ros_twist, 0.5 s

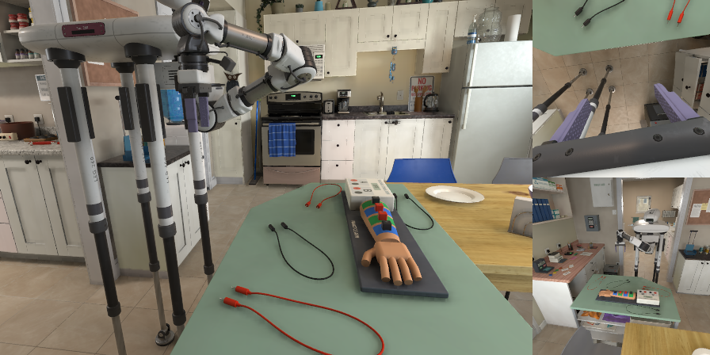R 342 -344 319, 0 0 -100, 11 -99 0, 96. Base. Camera 625 -1049 392, -17 95 -27, 99 17 -3

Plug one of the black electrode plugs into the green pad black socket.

twist: {linear: {x: 0.161, y: 0.116, z: -0.043}, angular: {x: -0.05, y: 0.10, z: 1.29}}
gripper: {position: 0.028}
cmd_vel: {linear: {x: 0.000, y: 0.000}, angular: {z: 0.000}}
